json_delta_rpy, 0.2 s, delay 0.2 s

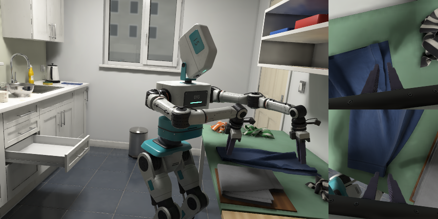R 397 15 872, -28 25 -93, 70 -61 -37, 26. L 688 245 870, 18 16 -97, 67 -75 0, 24. Base. Camera 1149 -1155 1353, -73 66 -20, 66 75 7

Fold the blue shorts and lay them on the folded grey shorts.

{"left": {"position": {"x": -0.1, "y": -0.1, "z": 0.7}, "rotation": {"roll": 0.0, "pitch": 0.0, "yaw": -0.2}}}
